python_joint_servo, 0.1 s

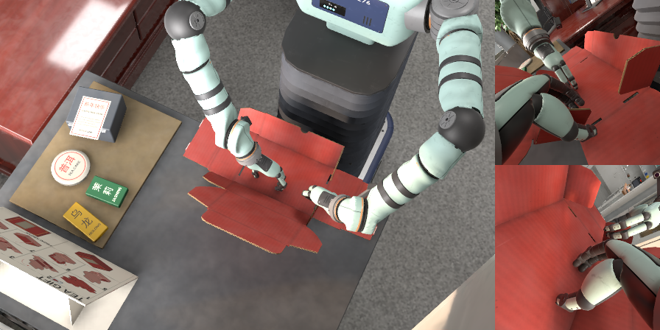R joints 102 35 -125 90 -15 15 89, 470 -22 816, 7 0 -100, -3 100 -1, 49, tips 13 9 104, 18 70 105, 4 70 105. L joints 101 45 -128 80 -13 54 70, 472 124 853, -26 -7 -96, 1 100 -8, 33, tips 13 -14 105, 18 -60 105, 3 -60 105. Torso joints 243. Base. Camera 1112 246 2420, -37 -19 -91, -45 89 0
right.servo_j([1.785, 0.603, -2.179, 1.572, -0.263, 0.268, 1.555])
right.gripper.move(0.049)
right.move_thumb(0.013, 0.009, 0.104)
right.move_index(0.018, 0.070, 0.105)
right.move_middle(0.004, 0.070, 0.105)
left.servo_j([1.765, 0.791, -2.240, 1.395, -0.219, 0.945, 1.222])
left.gripper.move(0.033)
left.move_thumb(0.013, -0.014, 0.105)
left.move_index(0.018, -0.060, 0.105)
left.move_middle(0.003, -0.060, 0.105)
torso.move(0.243)
base.move(0.000, 0.000, 0.000)

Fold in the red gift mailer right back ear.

right.servo_j([1.784, 0.590, -2.192, 1.563, -0.263, 0.263, 1.561])
right.gripper.move(0.046)
right.move_index(0.018, 0.066, 0.106)
left.servo_j([1.765, 0.784, -2.238, 1.395, -0.216, 0.938, 1.229])
left.gripper.move(0.025)
left.move_thumb(0.013, -0.019, 0.105)
left.move_index(0.018, -0.055, 0.105)
left.move_middle(0.003, -0.055, 0.105)
